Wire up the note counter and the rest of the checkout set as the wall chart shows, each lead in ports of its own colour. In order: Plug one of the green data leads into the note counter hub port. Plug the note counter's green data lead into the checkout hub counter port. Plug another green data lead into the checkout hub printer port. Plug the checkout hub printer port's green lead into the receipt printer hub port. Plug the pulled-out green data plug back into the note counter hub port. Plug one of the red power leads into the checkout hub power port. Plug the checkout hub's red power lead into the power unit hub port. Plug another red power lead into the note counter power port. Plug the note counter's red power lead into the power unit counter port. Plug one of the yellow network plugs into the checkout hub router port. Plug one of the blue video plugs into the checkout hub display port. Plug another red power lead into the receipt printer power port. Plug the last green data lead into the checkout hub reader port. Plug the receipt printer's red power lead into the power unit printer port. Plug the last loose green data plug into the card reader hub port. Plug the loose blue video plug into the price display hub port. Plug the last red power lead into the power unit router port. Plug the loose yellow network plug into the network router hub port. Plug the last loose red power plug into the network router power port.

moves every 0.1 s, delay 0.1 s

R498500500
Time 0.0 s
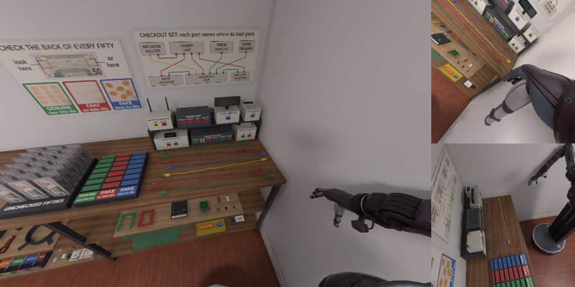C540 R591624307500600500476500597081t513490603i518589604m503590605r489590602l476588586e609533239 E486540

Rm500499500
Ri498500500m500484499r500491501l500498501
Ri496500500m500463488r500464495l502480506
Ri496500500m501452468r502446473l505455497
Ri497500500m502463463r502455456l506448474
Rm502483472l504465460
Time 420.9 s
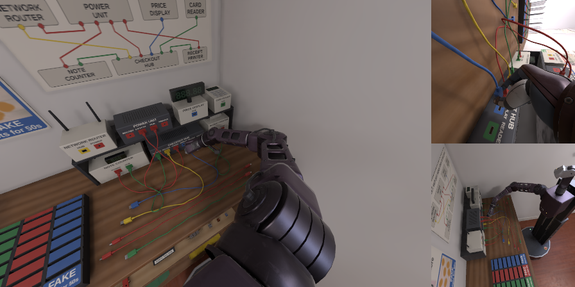C545 R461645381461571558417499445008t513525605i513552606m506537553r492536547l482535543e541587330 E448545

R495502505501501500500t501516495i503483494
R498500501t501511497i502489496
hold
hold
R498498500500501501500i502488497
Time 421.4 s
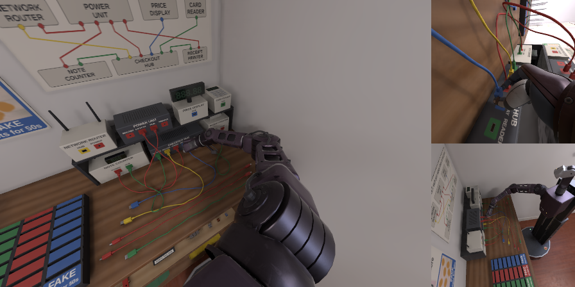C545 R460646384462571560415500447008t513524605i513553606m506537553r492536547l482535543e539588330 E448545

R497497502
R496498504500501501500
R496499504
R497499504
R497498503
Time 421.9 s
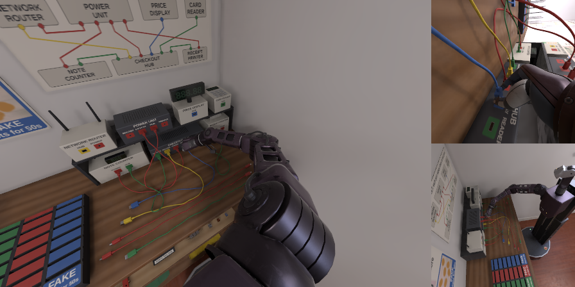C545 R458645386462570560415498448008t513524605i513553606m506537553r492536547l482535543e537589330 E448545

R498499503501499499500
R498500501
R499500501502498498500
R499499501502497497500t500511497
R499499502502497497500
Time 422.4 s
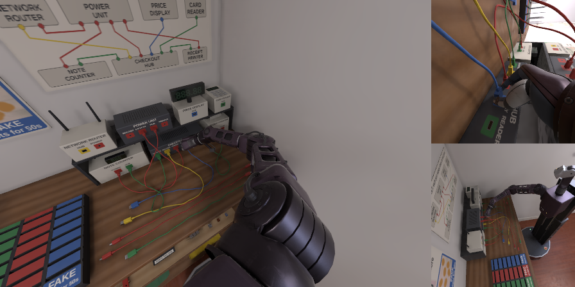C545 R457645388462570560416501446008t513524605i513553606m506537553r492536547l482535543e535589331 E448545

R499499501501498498500t500513496i502486495
R500500501t500515496i503483494
Rt500517495i503482493
Rt501520493i503480492
R499499500t501522492i502479491
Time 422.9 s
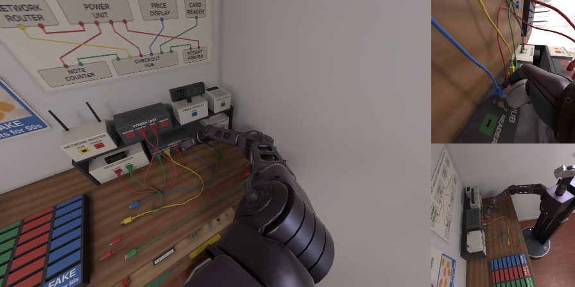C545 R458645388462570560418504443008t513524605i515552606m506537553r492536547l482535543e534589331 E448545

Rt501523492i501478491
Rt501521493i500479491
Rt501522492i501478490
R498499501t502522492
Ri504478491
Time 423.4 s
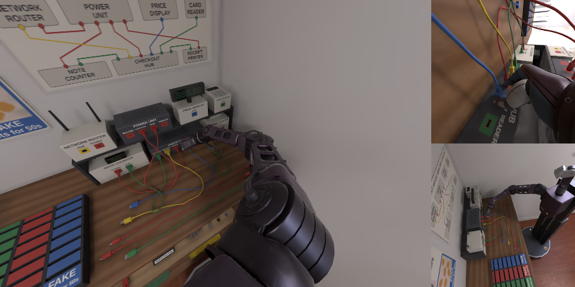C545 R457645388462570560418504444008t513524605i514552606m506537553r492536547l482535543e534589331 E448545

hold
R498500501
hold
hold
R499499502
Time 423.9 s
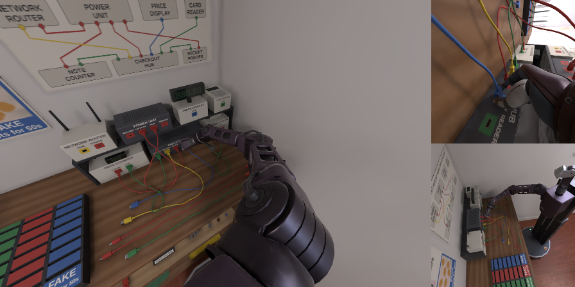C545 R457645388462570560418504443008t514524605i514552606m506537553r492536547l482535543e533589331 E448545

Rt502531486i505470484
R498500503t503534483i506467481
Rt503535483i506466481
R499500503
R499500503501500500500i507466480
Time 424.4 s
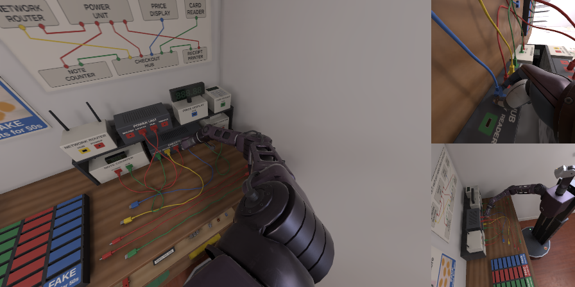C545 R457645389462570560418504443007t514525604i513552606m506537553r492536547l482535543e533589331 E448545

hold
hold
R498500502498501503500
R498500502496501506500
hold
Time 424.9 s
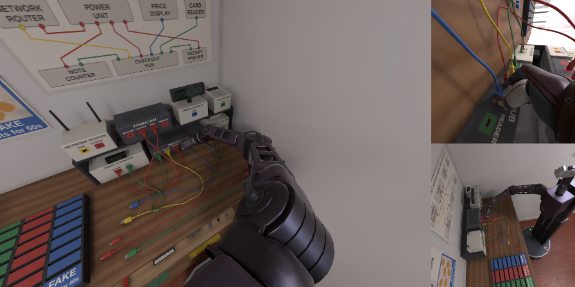C545 R457645389460570559418500443007t514525605i513552606m506537553r492536547l482535543e532591331 E448545

hold
R498500503500500501500
hold
R497500504
R497500505
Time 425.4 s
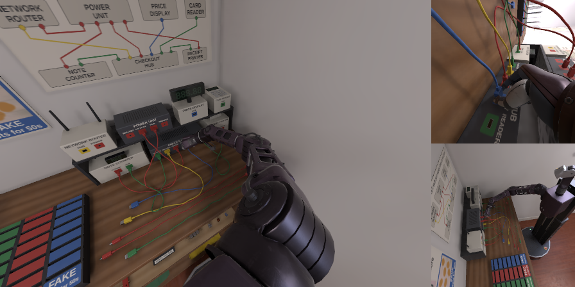C545 R457645389457570557418497443007t514525605i513552606m506537553r492536547l482535543e531591331 E448545

hold
Rt501534483
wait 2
R498500503
R498500501
hold
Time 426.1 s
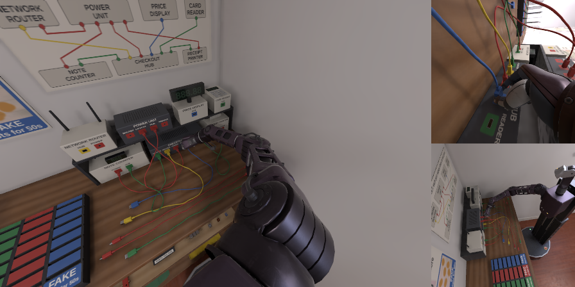C545 R457645389457570557418497443007t513525604i513552606m506537553r492536547l482535543e532591331 E448545

hold
R497500504
R496500507
R495500507
R495501506
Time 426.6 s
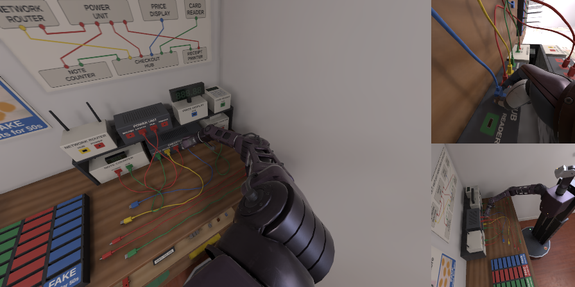C545 R456646390457570557418497443007t513525604i513552606m506537553r492536547l482535543e530592331 E448545

R495500504
hold
R496500504
R497499504
hold
hold
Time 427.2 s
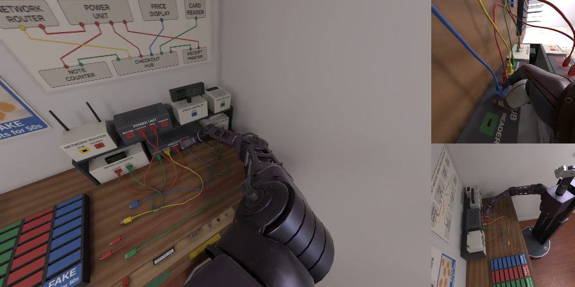C545 R456645390458570557418497443007t514525604i513552606m506537553r492536547l482535543e530592331 E448545

R499500501t500526489i505473487
R500499499t500509497i502490497
R500499498t500499500i500501500
R501499497t500497500i499503500
Rt500495500i499505500
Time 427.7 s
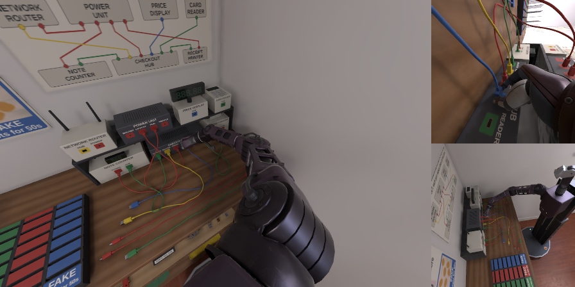C545 R457645389458570558418497443010t514523605i513554606m506537553r492536547l482535543e532591330 E448545

R502498496t500493500i500508499m500499504r500500503l501498502
R506491491t499495500i500506499m500499503r500499503l500499502e516490502
R510482485500500499500t499498500i500503500m499500505r500498506l500499504
R514474479495502496500m499500505r500500503l500499502
R515470476489505493500t500501500i500499500m500500505r500500503l501498503
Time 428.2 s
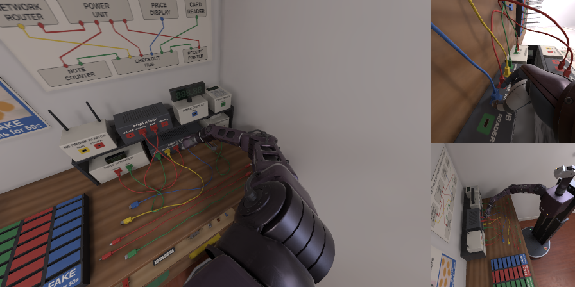C545 R460640385459571557417497444019t513517604i513561605m505537557r492534552l482534546e542583331 E448545

R514468475486507490500t500501500m500500504r500500502l501499503
R514469475485507489500r500499503l500500503
R514469476485507489500r500500502l500500501
R514469476485507489500r500500501l500500501
R514469476485508489500
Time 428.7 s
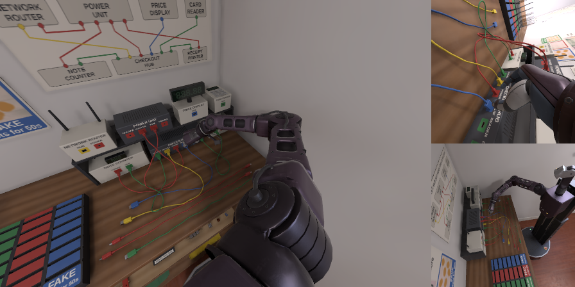C545 R468625372479588542411500455017t513518604i513560605m505537562r492534555l482533549e552566332 E448545

R513470475485508489500
R510470473484508489500
R506473470484507488500
R498479467485507488500
R491485465485507489500
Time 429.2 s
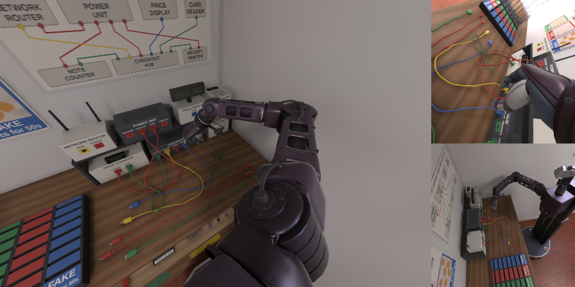C545 R474611357502598518406508466017t513518604i513560605m505537562r492534555l482533550e553561332 E448545

R483493465485508491500
R478500467486509493500
R474506468488513498500
R473509469490516502500e490506503
R474511470492517505500
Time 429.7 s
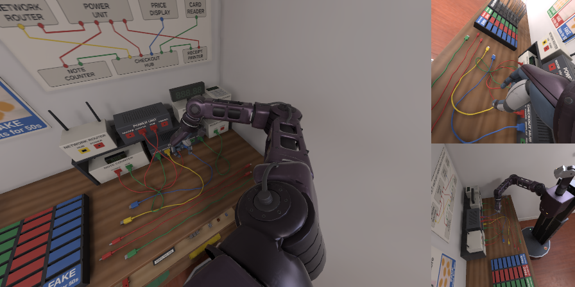C545 R465610339513599492402511482017t513518604i513560605m505537562r492534555l482533550e545566335 E448545

R474510471492517506500
R474511470492517506500
R473512470492517505500
R474512470492517505500
R474511469492518505500
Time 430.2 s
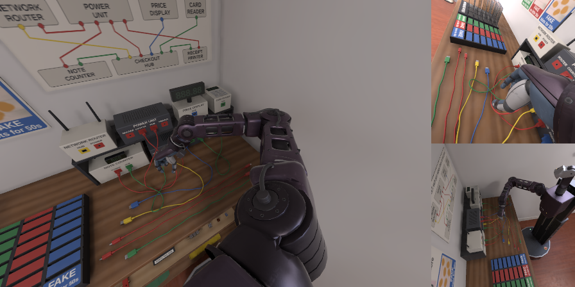C545 R450616324499597476401502512017t513518604i513560605m505537562r492534555l482533550e540572336 E448545

R474511468493518505500
R474512468493517506500
R475512468492517506500
R475511468492518506500
R475511468492518505500
